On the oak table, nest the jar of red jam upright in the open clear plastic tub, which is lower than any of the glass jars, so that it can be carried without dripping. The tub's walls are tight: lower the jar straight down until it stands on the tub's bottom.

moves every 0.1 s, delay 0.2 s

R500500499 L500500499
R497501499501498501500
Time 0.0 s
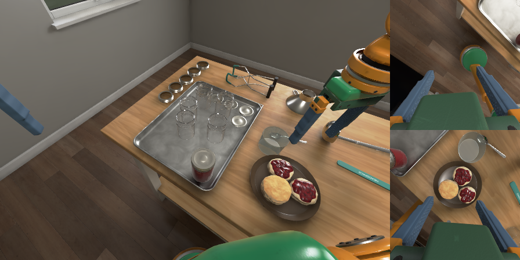C552 R563574308500600500598500520080e584517261 L422552294500600500598500520080e417510246

R493502499503495502500
R485504498505491503500 L500500498
R476507498506489504500
R467510498506487504500
R460512498507486505500
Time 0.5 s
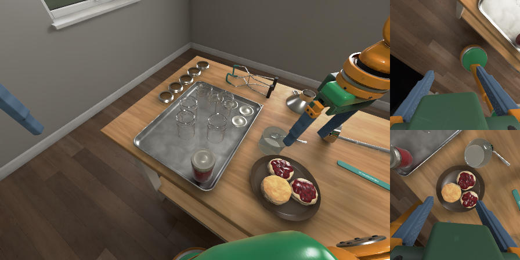C552 R559575308497600505596502529080e585518260 L423552294500600500598500520080e417510246

R455513498507485506500
R453514498507484506500
R453515497508483507500
R453516498508483507500
R454517499508484507500
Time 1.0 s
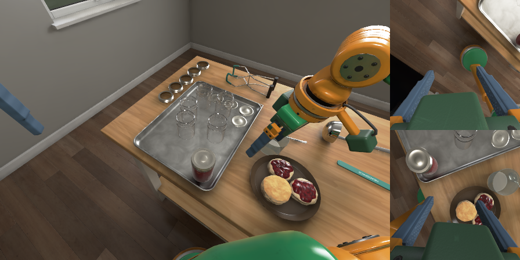C552 R537582308486598516584503554080e583517264 L423552294500600500598500520080e417510246

R456519500508484507500
R461519500507485507500e485503524
R468518500506486506500e492512524
R477515501506488506500e497514519
R486511501505490505500
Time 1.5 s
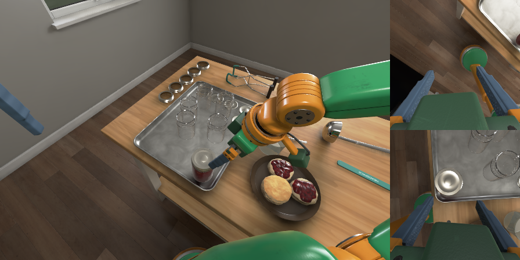C552 R515592309472593523565501576080e574514275 L423552294500600500598500520080e418510246

R494507500503493504500
hold
hold
hold
R499500499
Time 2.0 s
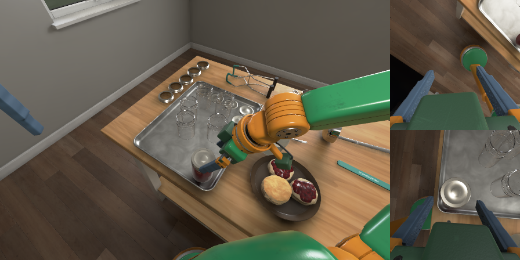C552 R509596309464590524555500583080e574518280 L423552294500600500598500520080e417510246

R497504501
R495509503e494506511
R492516506e491511517
R489522507e488516521
R490521506e490518519
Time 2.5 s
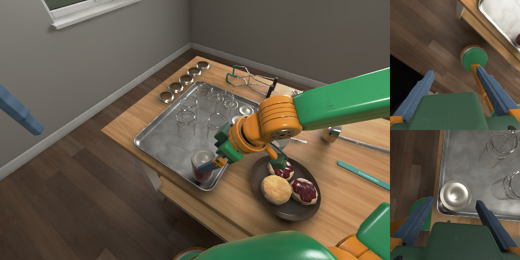C552 R507599311464590524555500583080e572519282 L423552294500600500598500520080e418510246

R492517504
R495513502
R496510501
R498506500
hold
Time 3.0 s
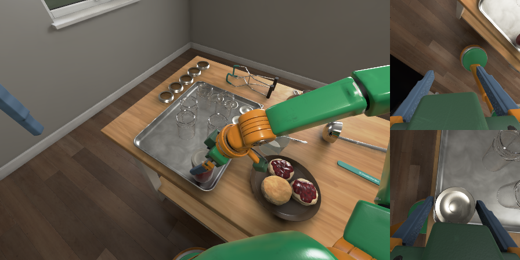C552 R503609313464590524555500583080e567526291 L423553294500600500598500520080e418510246

hold
R501500499501500500460
R501500499501500500460
R501500499500500501460
R501500499500500500490
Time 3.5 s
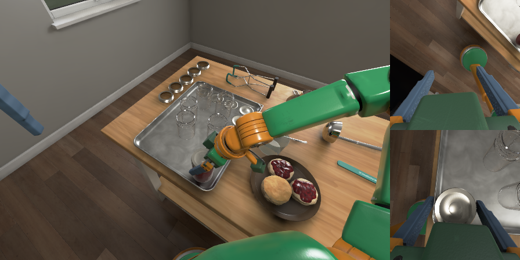C552 R503610314464590525555499583072e566527292 L423552294500600500598500520080e418510246

R500500499500500500490
R500500499500500500490
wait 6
R501500498
hold
hold
hold
R501495499
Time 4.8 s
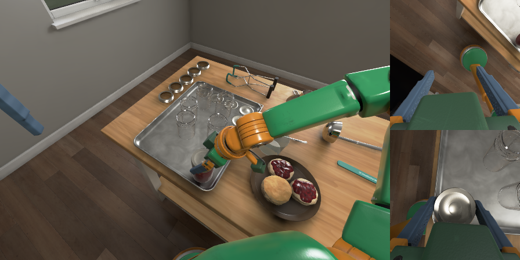C552 R503610314464590524555500583071e566527292 L423553294500600500598500520080e418510246

R501488498
R501478499
R502468499
R506459501501502500500
R513455505501504500500
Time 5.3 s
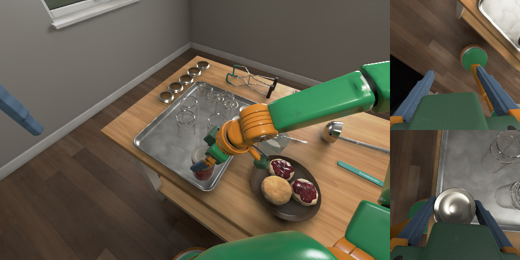C552 R503603313464590524555500583071e567524289 L423552293500600500598500520080e417510245

R526464511501505501500
R538475516501506501500e532516481
R546487519501507500500e531522482
R550495520500508500500
R550499520500508500500
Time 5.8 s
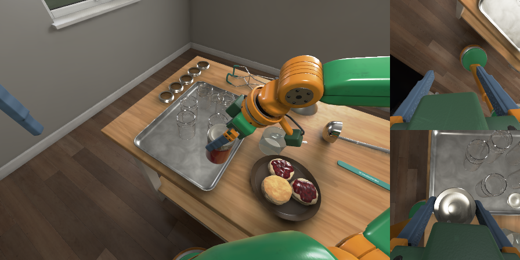C552 R516586319465590527562500579071e579522278 L423552294500600500598500520080e418510246

R549499520501509499500
R549498520501509499500
R550498520501509499500
R550499520501509499500
R549500520501509499500
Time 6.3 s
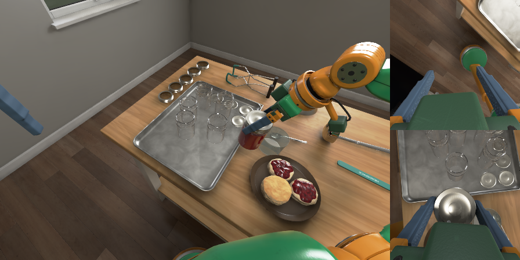C552 R542585330469590531572501569071e590534270 L423552293500600500598500520080e417510246

R544500518501508499500
R536502514501508499500
R525504509500507499500
R514504505500505499500
R506502501501503499500
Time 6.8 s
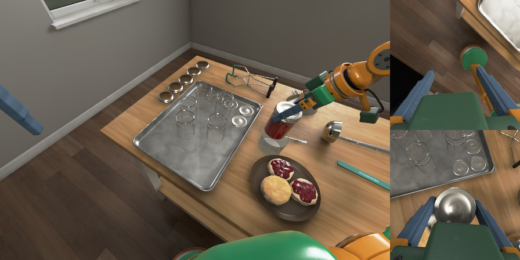C552 R564587339474590536582501558071e591538267 L422552293500600500598500520080e417510245

hold
R500498498
hold
hold
hold
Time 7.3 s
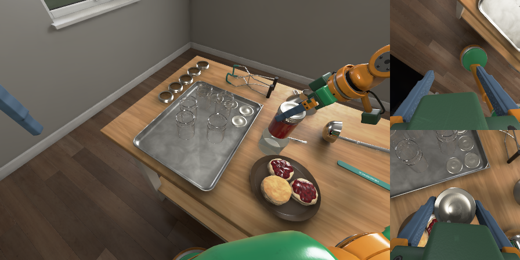C552 R567588340476590537584500555071e592539268 L422552293500600500598500520080e417510246

hold
R498498497
R497497496
R497497497
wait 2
R500503498499500499500
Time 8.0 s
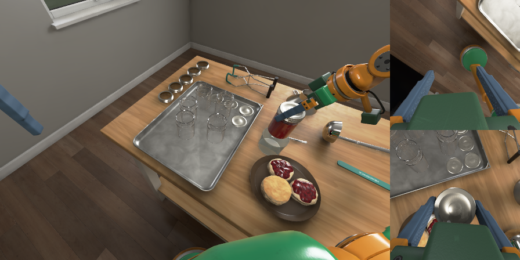C552 R566588340476590537584500555071e592539268 L422552293500600500598500520080e417510245

R501508497498500498500
R501514497
R501519498499500499500
R500523498
R500523497
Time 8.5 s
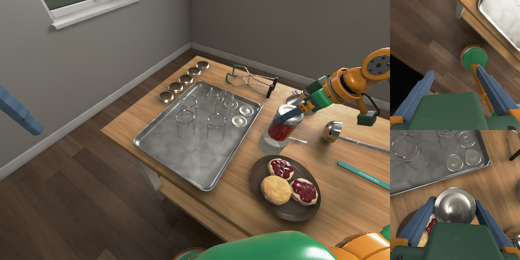C552 R567592340477591535584500555071e591539268 L422552293500600500598500520080e417510245

R499522497
R499521497499500500500
R499517498
R499511498
R499507498
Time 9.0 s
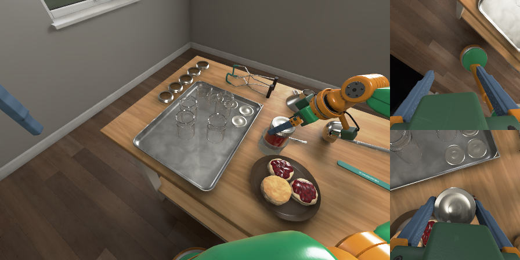C552 R567605340478591534583500555071e591541270 L422552293500600500598500520080e417510245

R499504498
hold
R499499498
hold
hold
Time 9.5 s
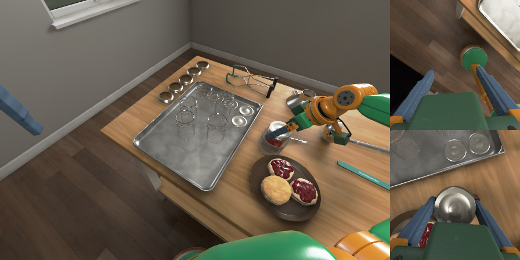C552 R567610340478591534583500555071e591541271 L422552293500600500598500520080e417510246

R499500498500500500510
hold
hold
hold
R500498498
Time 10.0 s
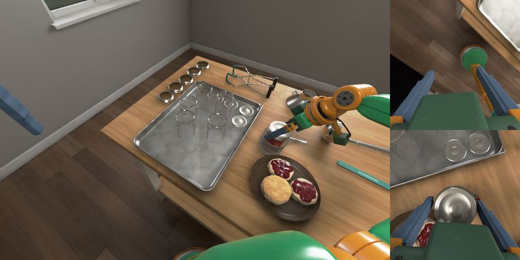C552 R567610340478591534583500555080e591541271 L423552294500600500598500520080e417510246

R501494496
R503488494
R504482492
R505476490
R507469487
R508467486500500499500
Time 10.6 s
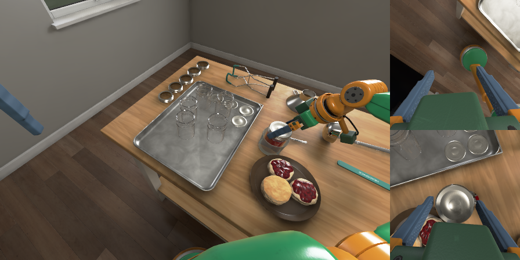C552 R568605339478591534584500555080e592542268 L423552294500600500598500520080e417510246

R507469487
R505476490
R503484493
R502491495
hold
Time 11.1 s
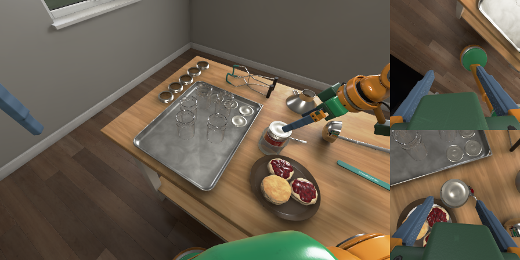C552 R572590333478591534584500555080e594547264 L422552294500600500598500520080e417510246

hold
hold
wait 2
R500499499
hold
hold
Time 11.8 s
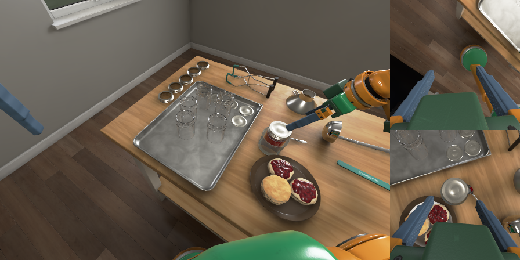C552 R573588332478592534584500555080e594547263 L422552294500600500598500520080e417510246

hold
hold
hold
hold
hold
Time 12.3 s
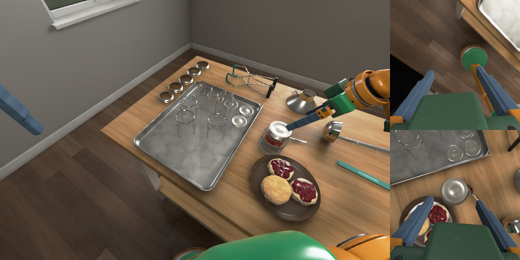C552 R573588332478592534584500555080e594547263 L422552294500600500598500520080e417510246

hold
hold
hold
hold
hold
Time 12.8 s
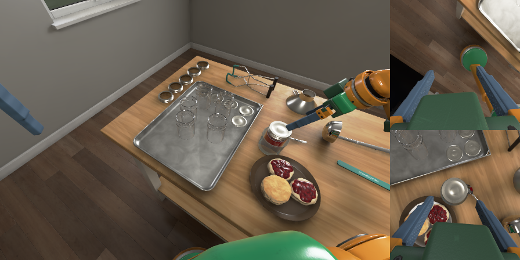C552 R573588332478592534584500555080e594547263 L422552294500600500598500520080e417510246

done
